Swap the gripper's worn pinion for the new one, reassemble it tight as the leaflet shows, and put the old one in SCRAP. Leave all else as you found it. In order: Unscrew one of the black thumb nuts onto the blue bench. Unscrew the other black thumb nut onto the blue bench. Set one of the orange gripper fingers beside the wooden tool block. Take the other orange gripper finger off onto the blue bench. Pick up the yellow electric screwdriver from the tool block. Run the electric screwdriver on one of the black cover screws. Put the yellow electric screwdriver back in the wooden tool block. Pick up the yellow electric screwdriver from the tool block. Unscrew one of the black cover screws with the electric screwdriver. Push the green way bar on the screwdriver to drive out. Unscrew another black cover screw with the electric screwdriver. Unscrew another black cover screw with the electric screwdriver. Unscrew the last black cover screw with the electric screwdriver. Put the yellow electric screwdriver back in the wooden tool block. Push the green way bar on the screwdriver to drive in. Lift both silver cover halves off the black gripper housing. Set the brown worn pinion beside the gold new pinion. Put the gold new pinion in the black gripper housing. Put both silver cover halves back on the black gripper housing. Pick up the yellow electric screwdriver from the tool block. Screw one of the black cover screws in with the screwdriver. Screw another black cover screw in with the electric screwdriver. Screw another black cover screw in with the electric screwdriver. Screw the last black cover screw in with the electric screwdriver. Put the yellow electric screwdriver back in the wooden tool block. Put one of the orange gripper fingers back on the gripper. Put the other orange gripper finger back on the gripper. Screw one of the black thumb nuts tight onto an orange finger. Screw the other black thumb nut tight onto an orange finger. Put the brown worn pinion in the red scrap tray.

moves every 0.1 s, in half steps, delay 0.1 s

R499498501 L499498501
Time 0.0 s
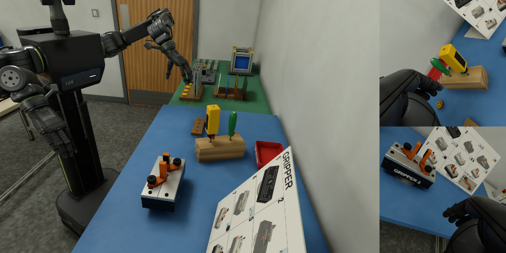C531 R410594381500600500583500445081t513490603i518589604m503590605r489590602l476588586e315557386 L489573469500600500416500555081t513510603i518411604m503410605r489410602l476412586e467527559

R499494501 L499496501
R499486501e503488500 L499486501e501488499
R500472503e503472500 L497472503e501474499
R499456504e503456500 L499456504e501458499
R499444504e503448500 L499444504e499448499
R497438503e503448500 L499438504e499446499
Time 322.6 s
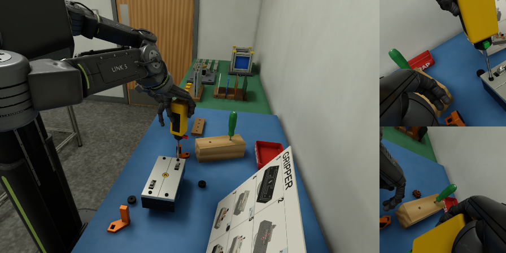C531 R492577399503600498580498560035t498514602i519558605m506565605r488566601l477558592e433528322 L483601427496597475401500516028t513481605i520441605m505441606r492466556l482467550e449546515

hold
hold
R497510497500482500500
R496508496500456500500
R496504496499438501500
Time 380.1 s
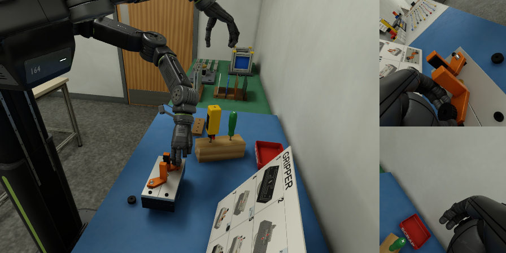C531 R524531433502600499599499512058t512504605i518574606m503575606r489575602l477577591e447499377 L493613391500600500508500600021t513475604i520442605m505442604r492465548l482465543e464543475

L499500499501442499500t500498500i500501500m500501500e513452503
L497500500500422500500t500501500i500499500m500499500e516440500
L493500499499416501500t501501500i500499500e503484511
L493500499499410501500e491536516
L497498497499400499500
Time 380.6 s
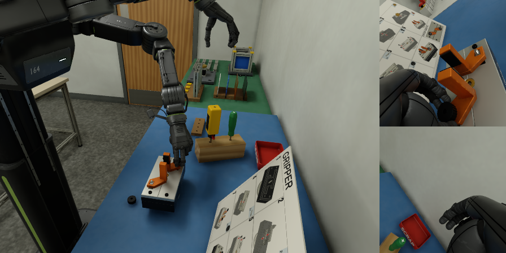C531 R524531433502600499599499512058t512504605i518574606m503575606r489575602l477577591e447499377 L492613391499600501463499593024t513477604i521440605m505440604r492465548l482465543e466536476

L501496499500388497500
L500494497498376496500t499500500i499504500m500499501r500501508l501502507
L498496496500370497500t500497499i499502499m500501500r500501507e479552436
L497496497500394497500t501491498i499504499m500503499r500500504l500501504e488526433
L497498497500472497500t502485496i499506498m500506498r500500498l500499499
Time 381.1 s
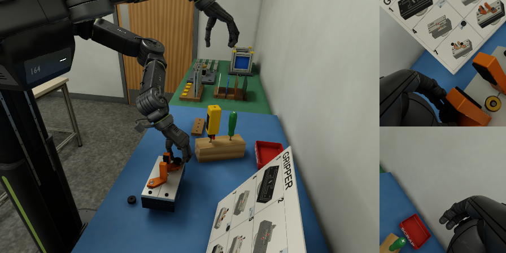C531 R524530433502600499599499512058t512504605i518574606m503575606r489575602l477577591e447499377 L492613391499600500405499532024t512477604i520441605m505440605r492466554l483467549e462549473

L499500499501554499500l500500498e510474531
L499500501500608500500t503487496i499507499l501500498
L499500504501624501500t503486496r500500498l500500498e518444548
L497500503500616500500r500500498
L499500501500604500500t502487496r500500498l500500498
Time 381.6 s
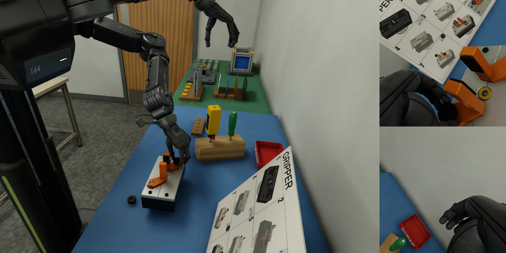C531 R524531433502600499599499512058t512504605i518574606m503575606r489575602l477577591e447499377 L492613391500600501430499572021t513475604i520441605m505442604r492466551l482467546e464544476

L500498500499594501500
L503498500499588501500t501488497m500505499r500499498l500499498
L501498499499586499500
L499498499497564500500t500493498i500505499m500503500r500500499
L496498499497510500500t500498499i500501500m500500499r500501501l500501501
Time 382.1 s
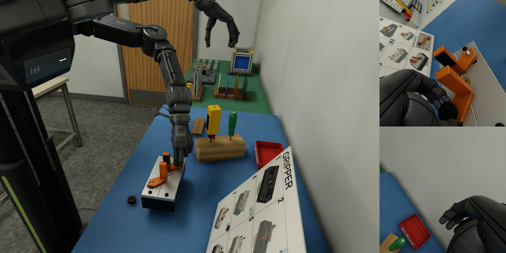C531 R524531433502600499599498512058t512504605i518574606m503575606r489575602l477577591e447499377 L493613391501600501492499600021t514475604i520441605m505442604r492466548l482466543e465537476

L496500499499458501500t499500500i500499500m500499500l500501501
L494500500500424500500t500501500i499498500m500498500e507470507
L491498498499414501500e497514513
L493498496499406501500e485552516
L497496497499396499500e480566501
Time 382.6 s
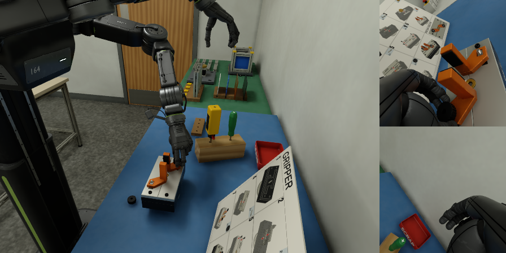C531 R524531433502600499599499512058t512504605i518574606m503575606r489575602l477577591e447499377 L492613391499600501458499591025t513477604i519439606m505439604r492467549l482467544e466537477

L501496499500382497500t499501500i501501500m500498501r500500502l501500502
L503496497498372496500t499500500i501505500r499499506l501500506
L500496497500368497500e481546425
L497498497500422497500t501498500i500501500m500501500l500500503
L496498499501508499500t502491498i499502499m500505499r500500499l500500499e507484501
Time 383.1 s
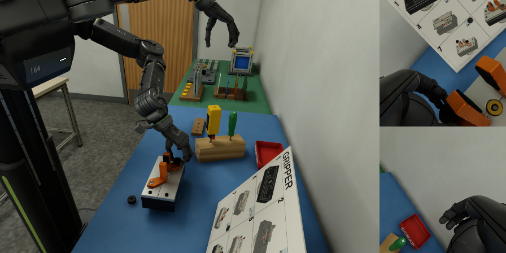C531 R524531433502600499599499512058t512504605i518574606m503575606r489575602l477577591e447499377 L493613390499600499403499525026t511478604i520442606m505438605r491466555l482467550e461550472

L499500501501582499500t502486496i499505498m500507498r500500497l500500498e515464543
L499500504501618499500
L499500504500622500500i499506499r500500498l501500498
L499500504499614501500r500500498
L500498503499604501500t499488497i499508499m500505499r500500498l501500498
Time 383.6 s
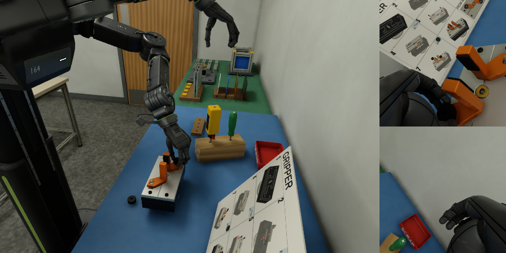C531 R524531433502600499599499512058t512504605i518574606m503575606r489575602l477577591e447499377 L492613391500600501442499581021t513474604i520441605m505441604r491466552l483467547e464541477

L503498500500594500500i499508498r500500498l500500498
L504496498499588499500r500500498l500500498
L503496500497580500500t500491497i499506498m500504499
L500498500497536500500t500496499i500502500m500501500r500499500l501500500
L499498499497480500500t499500500i500499501m500499500r500500501l500500501
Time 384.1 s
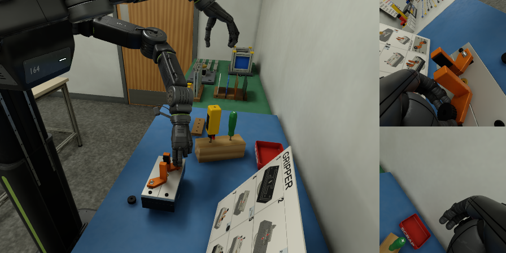C531 R524530433502600499599498512058t512504605i518574606m503575606r489575602l477577591e447499377 L493613391500600501497499600021t513475604i520442605m505441605r492466549l482467545e465540476

L497498500500436500500t499501500i500499500m500498500e510462504
L493500499499416501500i500499500m500498500l500500501e501498514
L491498498499406501500e488540516
L496496496499396499500
L500496497497384497500
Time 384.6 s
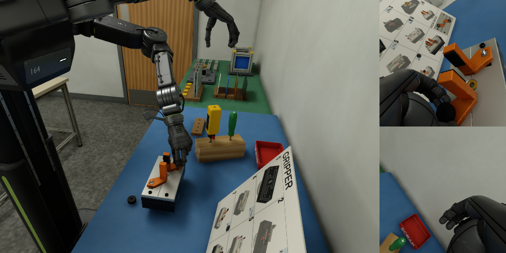C531 R524531433502600499599499512058t512504605i518574606m503575606r489575602l477577591e447499377 L492613391499600501450498586025t512477604i520440606m505439605r492466550l482467546e465540478

L501496496498374496500i500505499m500504500r500500505l500500504e479560457
L501496496500368497500t500501500
L498498496500400497500i500502500m500504501e489524434
L497500497501482499500t501498500m500499500
L499500501501562499500t502491498i499502499m500502499r500500499l500500499
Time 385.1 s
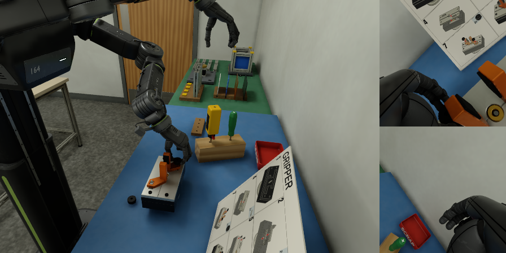C531 R524531433502600499599499512058t512504605i518574606m503575606r489575602l477577591e447499377 L492613390500600499402500520024t511479604i520443605m505442605r492466555l482467550e461551470

L499500504501612499500t502486497i499506499m500504498r500500497l500500498e518456558
L498500506500622500500t502485496i499507498m500506498l501500498
L498500506500616500500t500486496m500506498r500500498l501500498
L499498501499606501500t499487496i499508498m500507498r500500498l501500498
L501498501499598501500r500500498
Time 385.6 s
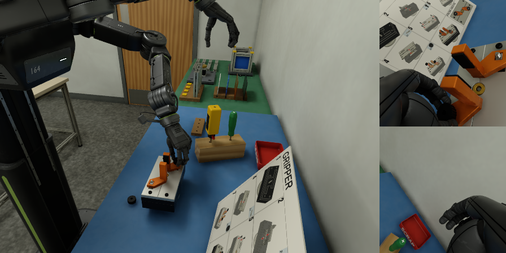C531 R524531433502600499599499512058t512504605i518574606m503575606r489575602l477577591e447499377 L492613391500600501445499583020t514475604i520443605m505442605r492466552l483467547e464543477

L503498500500592500500r500500498l500500498
L503496500499588499500
L500496500497568500500t499488496r500500498l500500498
L499498499496540502500
L499498499
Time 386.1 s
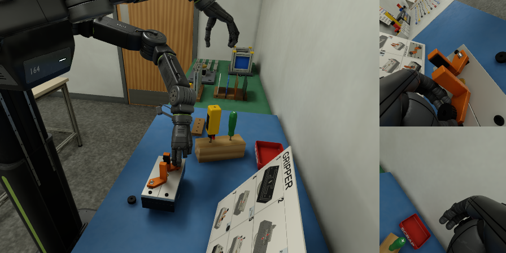C531 R524531433502600499599499512058t512504605i518574606m503575606r489575602l477577591e447499377 L493613391500600500506500600020t514476604i520443605m505442605r492467549l482467544e464543475

Lt498487496r500499499l500499499
hold
Lt498488496i499506498m500506498
L499498499500480500500t499495498i500503499m500503499
L499498499500452500500t501500500i500499500m500499500r500501500l500501500e510462506
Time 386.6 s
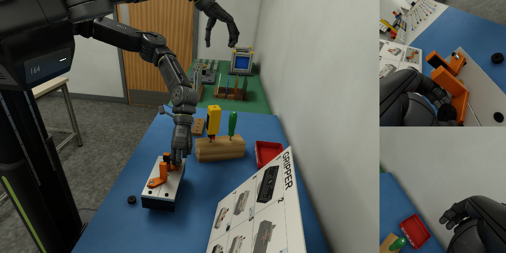C531 R524531433502600499599499512058t512504605i518574606m503575606r489575602l477577591e447499377 L493613391500600500507500600021t513476604i520444605m505442605r492466548l482466543e464543475

L497498500501430499500t501501500
L494498500500418500500t501501500i499498500m500498500e508470509
L491498498499412501500t500501500e494524516
L494498498497404500500t500501500m500499500e484560515
L499496499499392499500
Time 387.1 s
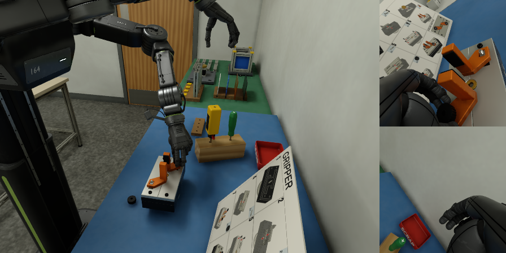C531 R524531433502600499599499512058t512504605i518574606m503575606r489575602l477577591e447499377 L492613391499600501454499589025t513478604i520441605m506440605r492467548l482467544e465538477

L500496497500380497500t499499500i500501500m500502500r500500507l500500507
L500496497500370497500i500502500m500505500e480556442
L500498497500376497500i500499500e483538426
L497498497500446497500t501496500i500501500m500501500l500500501
L496500499501532499500t502490498i499504499m500502499r500499499l501500498e508482515
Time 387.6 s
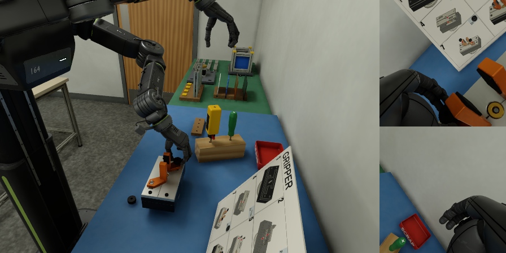C531 R524531433502600499599499512058t512504605i518574606m503575606r489575602l477577591e447499377 L493613390499600499402500519024t512479604i520441605m506443605r492467555l482467550e461550469

L496500502501598499500t502487497i499506499m499503498r500500497
L498500506500622500500m499504498l501500498e519448554
L499500504500620500500t501488496i499505499m500505498r500500498l500500498
L499500501500608500500i499506498r500500498l500500498
L500498500499598501500t499490497i499507498r500500498l500500498
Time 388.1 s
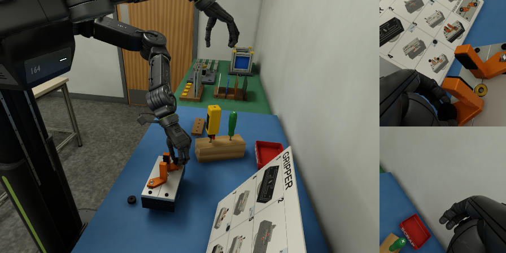C531 R524531433502600499599499512058t512504605i518574606m503575606r489575602l477577591e447499377 L492613391500600501439499579020t514475604i519442605m505442605r492467552l482467547e464543477

L501498501499590501500r500500498l500500498
L503498500499588499500
L500496500497574500500t500493498i500505499m500504499r500500499
L499498499497524500500t500498500i500501500m500501500r500500501
L497498500497468500500t499500500i500499500m500499500l500500501
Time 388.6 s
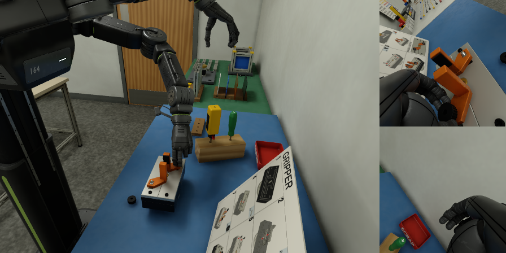C531 R524531433502600499599499512058t512504605i518574606m503575606r489575602l477577591e447499377 L493613391500600501498499600021t514476604i520442605m505442605r492467550l482467545e465541475

L494500500500430500500t499501500e509468505
L491500498499414501500m500499500e498508514
L493498496499406501500e487548515
L497496497499394499500e480566504
L501496499500382497500i500501500
